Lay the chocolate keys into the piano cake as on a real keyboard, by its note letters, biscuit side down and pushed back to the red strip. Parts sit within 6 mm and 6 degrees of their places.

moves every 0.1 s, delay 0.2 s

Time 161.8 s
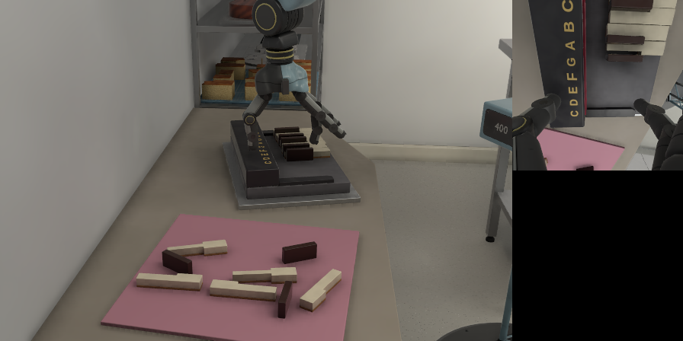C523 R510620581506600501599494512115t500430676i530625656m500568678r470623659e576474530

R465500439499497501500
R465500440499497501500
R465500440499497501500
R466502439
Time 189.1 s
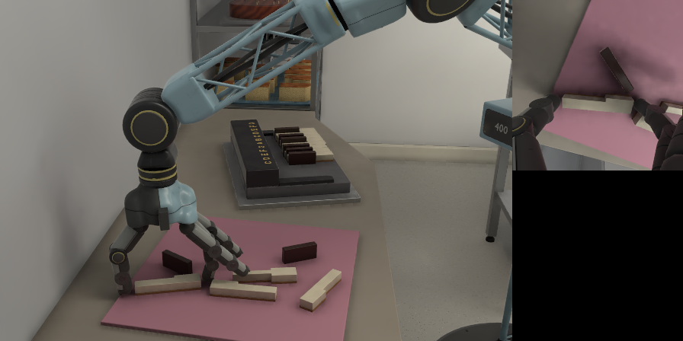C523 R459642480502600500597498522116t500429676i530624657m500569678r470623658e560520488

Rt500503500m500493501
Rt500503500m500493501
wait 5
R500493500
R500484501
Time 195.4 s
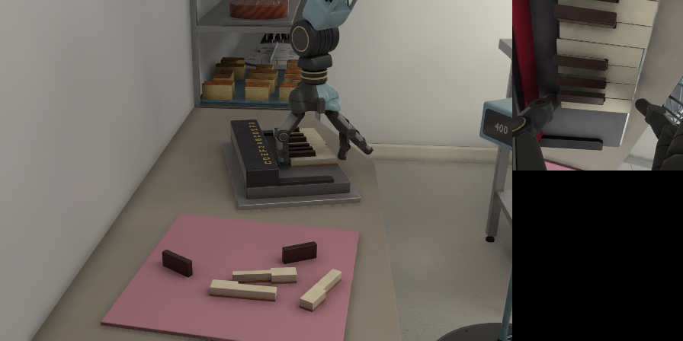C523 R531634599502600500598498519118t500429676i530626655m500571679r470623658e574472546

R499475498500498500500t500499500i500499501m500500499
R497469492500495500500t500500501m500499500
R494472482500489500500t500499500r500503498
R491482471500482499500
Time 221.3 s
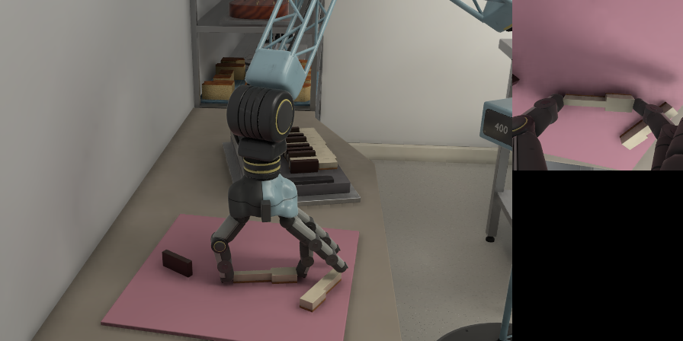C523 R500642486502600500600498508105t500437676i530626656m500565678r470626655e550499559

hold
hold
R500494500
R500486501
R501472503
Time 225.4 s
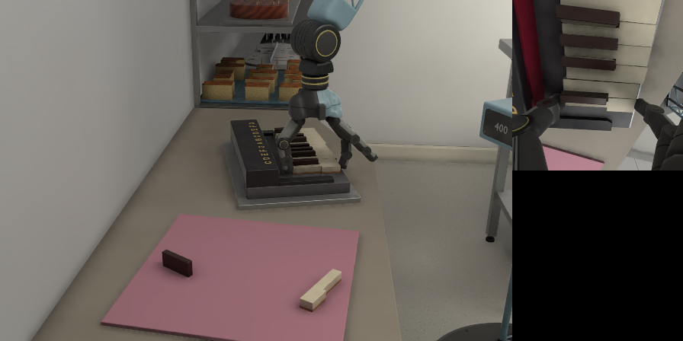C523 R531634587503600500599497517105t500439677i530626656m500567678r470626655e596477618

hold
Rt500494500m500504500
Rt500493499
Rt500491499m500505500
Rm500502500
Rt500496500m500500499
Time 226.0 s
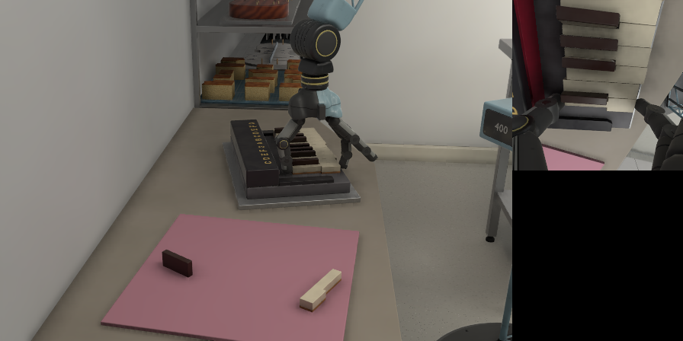C523 R531634587503600500599497517112t500434676i530626656m500570678r470626655e596477618

hold
Rm500499500
hold
hold
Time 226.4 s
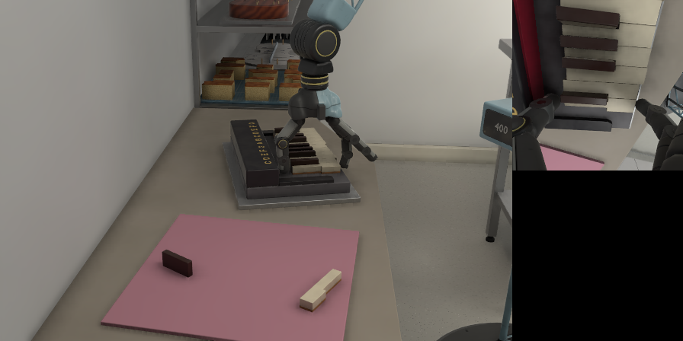C523 R531634587503600500599497517118t500429676i530626656m500571678r470626655e596477618

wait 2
R500494500t500503500i500499501m500497500r500498502
R500486499t500507500m500494500
R499475498t500510500m500490500
R495469494500501500500t500510500m500489500
R489473486500504500500m500489500
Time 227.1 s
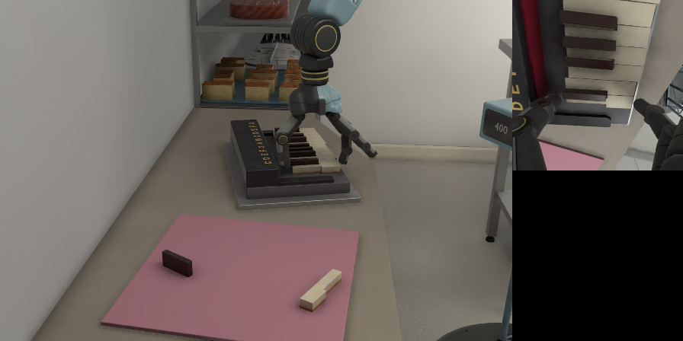C523 R530629586503600500599497517107t500434676i530625656m500565678r470625657e600474617

R482482476500507500500t500505500m500489500
R473492465500510499500t500505500m500489500e478504486
R466497457500512499500t500506500m500495500
R462501451500513500500t500508500m500495500
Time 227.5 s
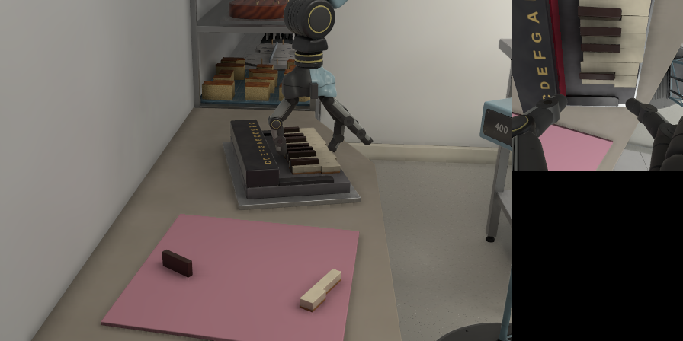C523 R523620577503600500600497507087t500441676i530625656m500552678r470625657e598471611

R460500449500514500500t500502500m500499500
R460500448500515500500i500498502m500492499r500499501
R459500449499515500500t500501500i500500501m500499500r500500499
R460501448500514500500t500505500
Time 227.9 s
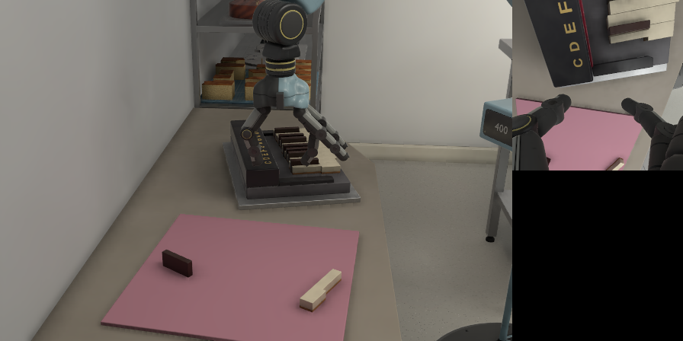C523 R507620556504600500599496486078t500446676i530625657m500547678r470624657e581477600

R460500449500514500500i500499501m500496500r500499500
R460500448500514501500t500501500i500499500m500501500r500501499
R460500449500515501500t500502500i500501499
R460501448500514501500i500502498r500501500
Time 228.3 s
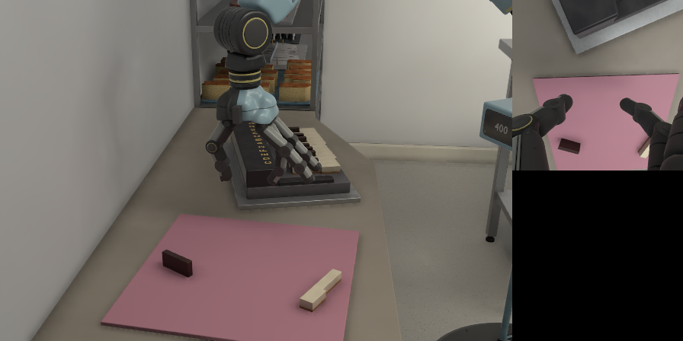C523 R492620537505600499595495468072t500449676i530624658m500544678r470623657e570483590

R459504448500514501500i500505496e469527466
R460511450500514500500e469532465
R462517452499514500500i500502498
R467521457499512501500
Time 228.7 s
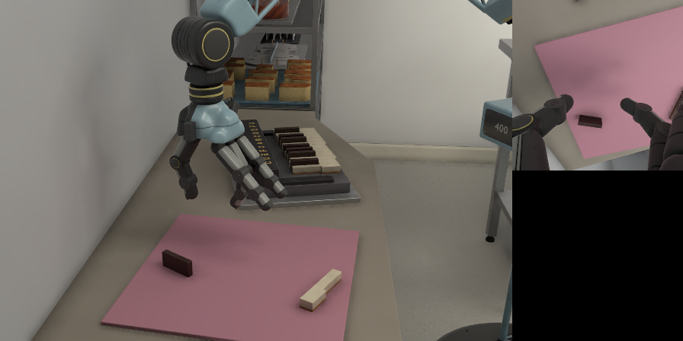C523 R475621515504600498586496449073t500450676i530624658m500546678r470625656e556492574

R473521466500510502500
R481516478500507501500
R489510487500504501500
R495504495
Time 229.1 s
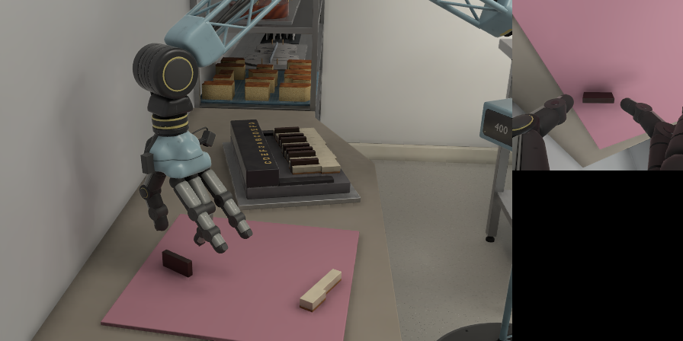C523 R462630497504600497575495434073t500450676i530625657m500546678r470625657e544509557

hold
hold
hold
R502505500
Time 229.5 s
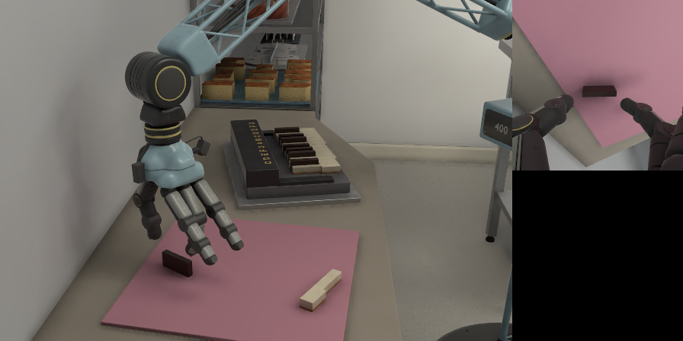C523 R460631496503600497575496433073t500450676i530625657m500546678r470625657e543510556

R504511499
R504516499
R502516499
R501513500
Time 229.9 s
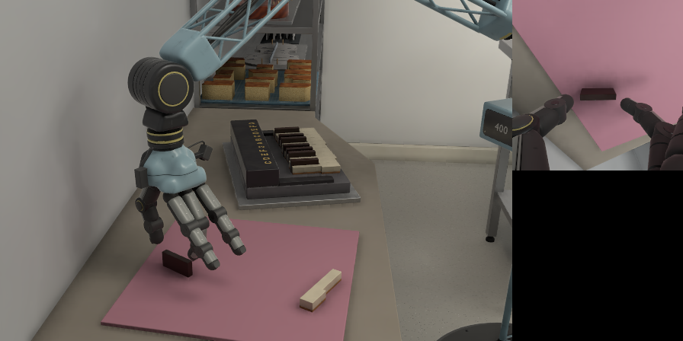C523 R461635495503600497575496434073t500450676i530625657m500546678r470625657e543511556

R500508500
hold
hold
R500500500
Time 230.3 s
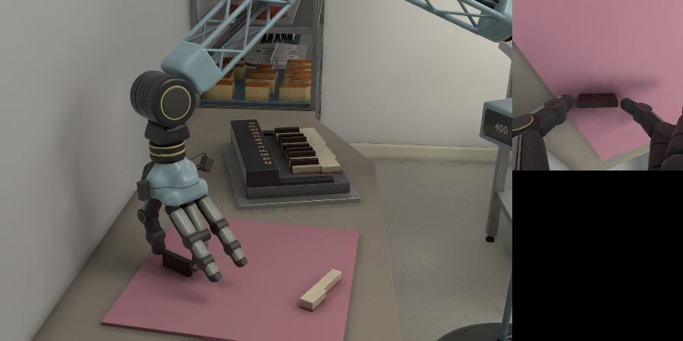C523 R462639495503600497575496434073t500450676i530625657m500546678r470625657e542513555

hold
Rt500507500i500501499m500494500r500502498
Rm500495500
Rm500495500r500502498
Rm500495500
Rm500495500
Rt500503499
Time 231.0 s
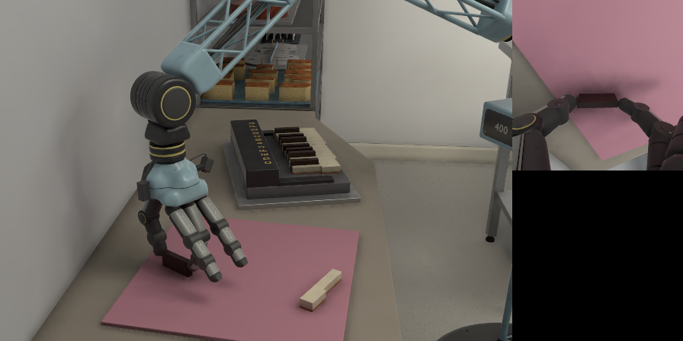C523 R462639495503600497575496434062t500456676i530626656m500541678r470627655e542513555

Rt500505499
Rt500506499
Rt500506499
Rt500506499
hold
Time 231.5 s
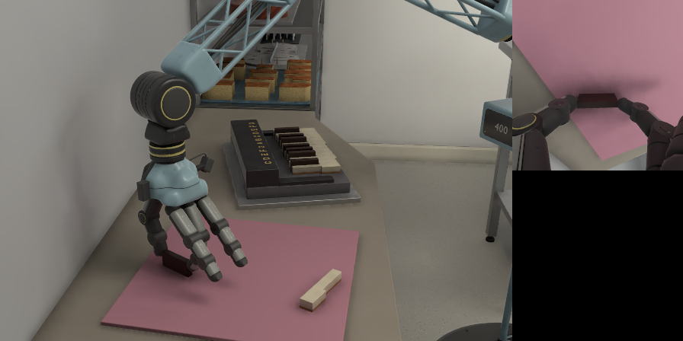C523 R462639495503600497575496434061t500457676i530626656m500541679r470627655e542513555

hold
R500493500
R500484500500499500500
R502470503
R505460507500498500500
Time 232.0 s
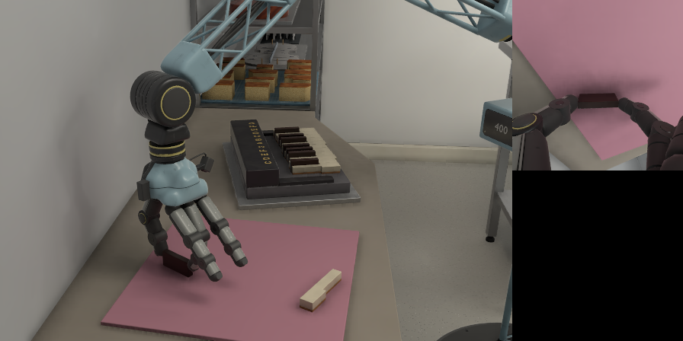C523 R462638495503600497575496434061t500458676i530626656m500542679r470627655e542512555

R513458517500496500500
R520463526500493500500
R529476538500490500500e524469535
R536488547500487499500
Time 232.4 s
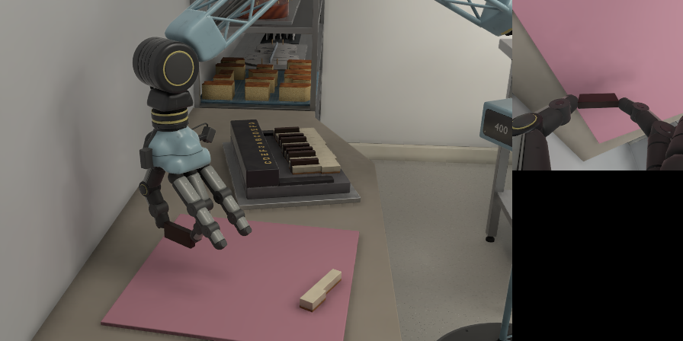C523 R465622500503600497578496437061t500458676i530626656m500542679r470627655e550499562

R540497553500486499500
R542499554500485499500
R542500555500485499500
R542499555500485499500
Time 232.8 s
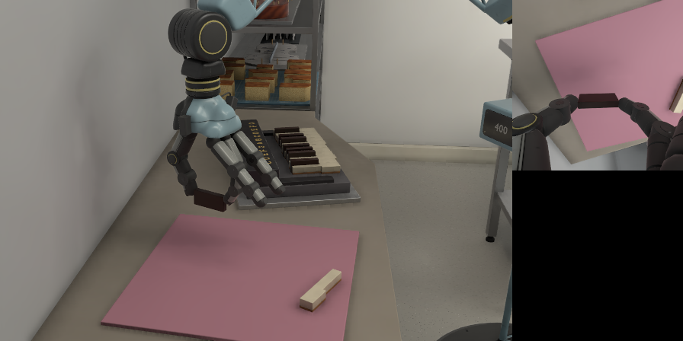C523 R478617517503600498587496450061t500458675i530626656m500542679r470627655e559490575

R542500555500485499500
R542500555500485499500
R541500556501486499500
R541500555501486499500
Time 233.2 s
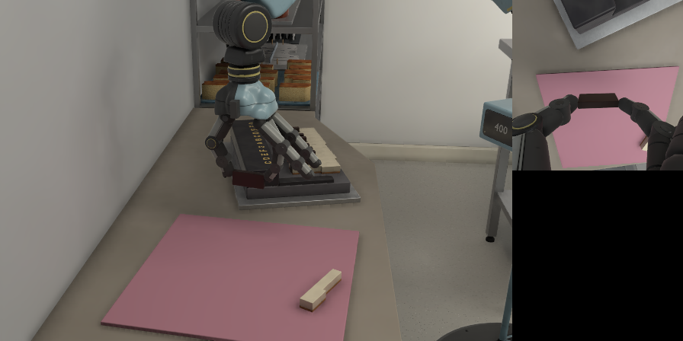C523 R495617540503600498596496471061t500458675i530626656m500542679r470627655e573480590

R542501554500485499500e537488532
R540504552500486499500e536491531
R535509547500488499500
R529513538500490500500
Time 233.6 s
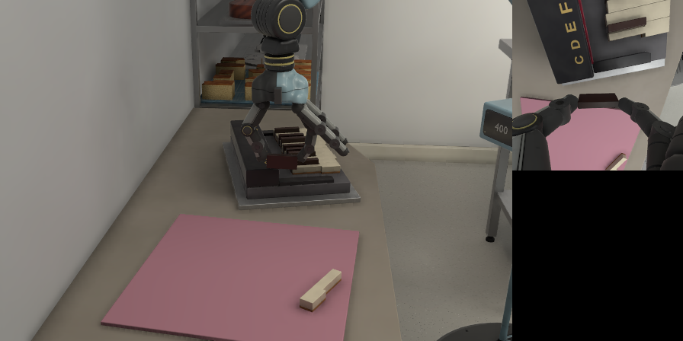C523 R513618563504600500600496492061t500458675i530626656m500542679r470627655e589473603

R520512526501493500500
R512508516501496499500
R505503506
R502501502
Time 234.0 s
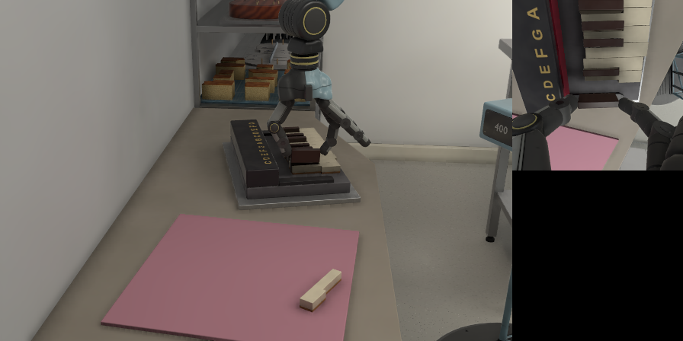C523 R526622581504600500600496508061t500458675i530626656m500542679r470627655e599472613

hold
hold
R497504501500500497500
R495508502501499494500
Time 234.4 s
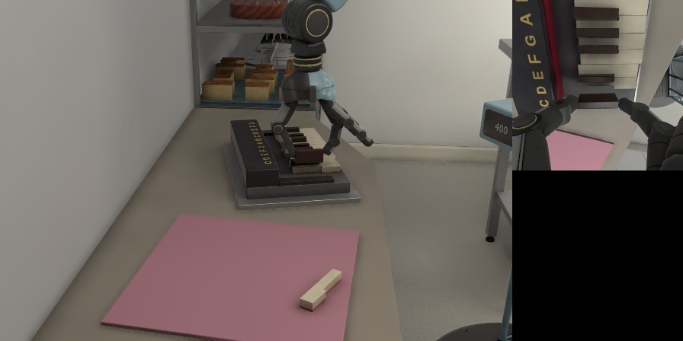C523 R527623582505600500600495509061t500458675i530626656m500542679r470627655e599472613

R495513501501499494500
R498514500
R500513500
R500511500
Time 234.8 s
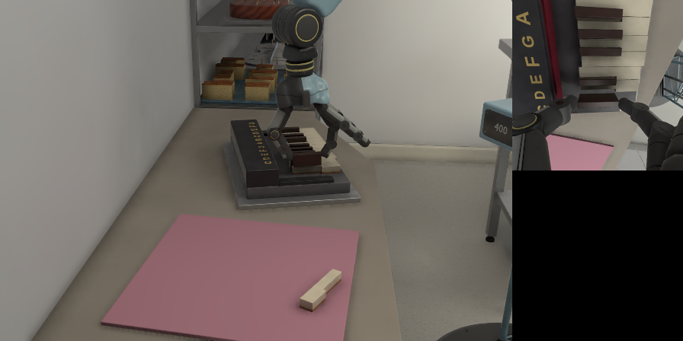C523 R525627582512599501599488510061t500458675i530626656m500542679r470627655e592477615

R500507500
R500503502
R500501502
R500501502
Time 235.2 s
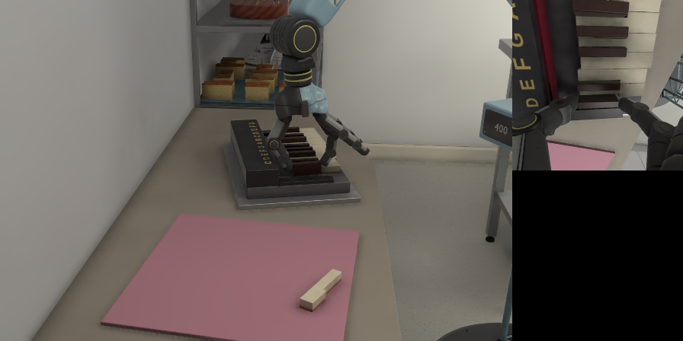C523 R525631582511599501599489510061t500458675i530626656m500542679r470627655e590479615

hold
hold
hold
Rt500490500m500506500
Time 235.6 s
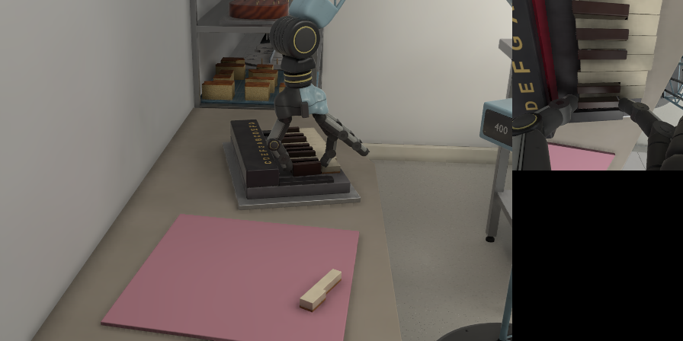C523 R525631583511599501599489510061t500458675i530626656m500542679r470627655e590479616

Rm500507500
Rt500489500m500507500
Rt500495500m500503500
Rm500499500
Rt500498501
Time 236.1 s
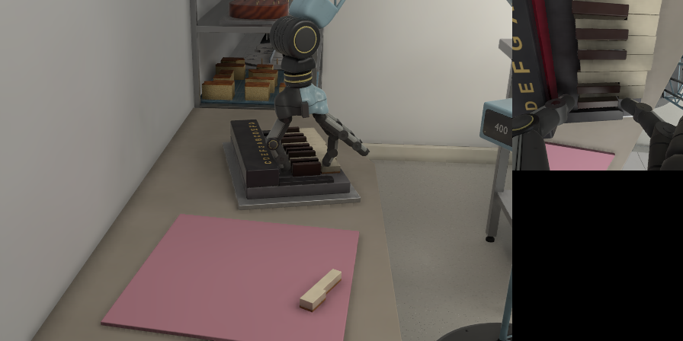C523 R526631583511599501599489510074t500451675i530626656m500549679r470627655e590479615

Rt500499501
Rt500500501
Rt500501500
Rt500502500
Rt500502499
hold
R500499500t500497500i500499501m500501500r500498502
R500493500t500493500m500504499
R500486499t500490500m500507499
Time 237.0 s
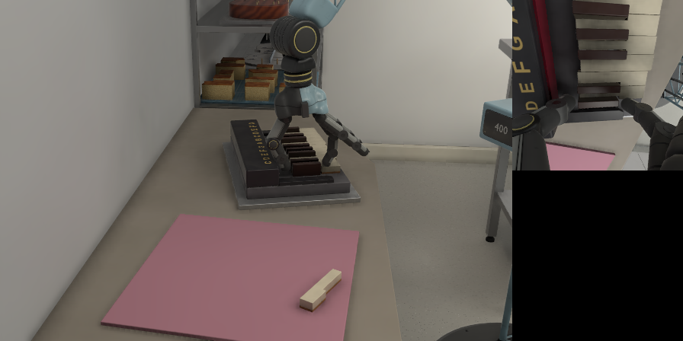C523 R525631583511599501599489510071t500453676i530626656m500548679r470626655e590479615

R500478496500502500500t500488500m500510499
R500474492500505500500t500487500m500511500
R500479481500512500500t500487500m500512500
R500489468499519500500t500487500m500512500
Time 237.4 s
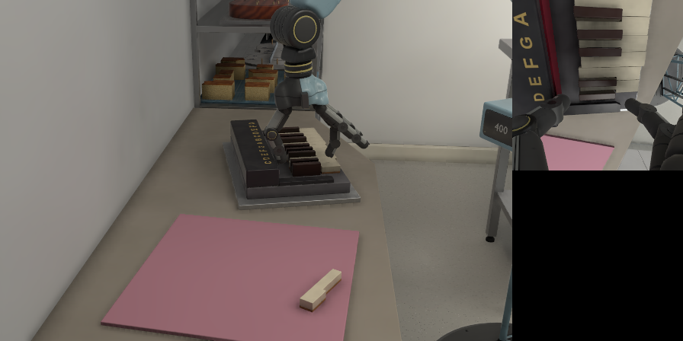C523 R525624582511599501599489508089t500443676i530625657m500555678r470625657e593476614

R500497453499528500500t500491500
R500500443500535501500
R500500439501538501500
R500500439500537501500
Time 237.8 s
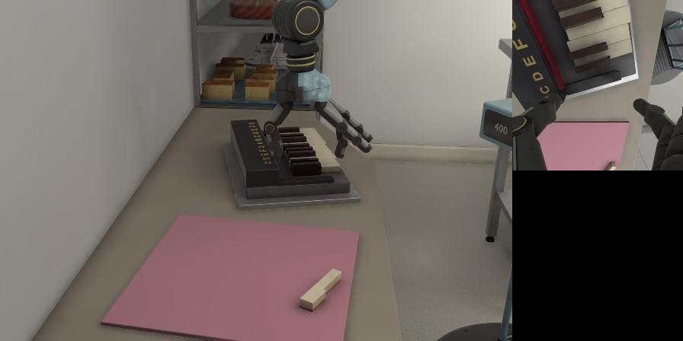C523 R525620567510599497596490475114t500430676i530625657m500568678r470625657e594471605

R500499443500535501500
R500499447500532501500
R500500448500531501500
R500500451500530501500
